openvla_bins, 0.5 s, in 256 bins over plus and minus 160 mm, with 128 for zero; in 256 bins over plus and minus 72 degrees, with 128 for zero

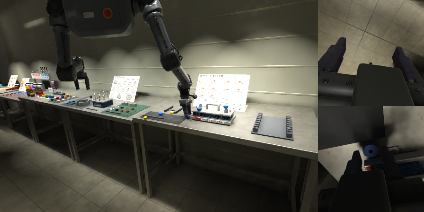R 213 59 1301, 19 96 22, 57 -29 77, 41. L -613 -144 1425, 7 95 30, 94 3 -34, 94. Base. Camera 505, -8 -95 -30

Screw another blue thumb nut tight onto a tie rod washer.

129 140 132 128 128 128 2 128 128 128 128 128 128 255 128 128 128
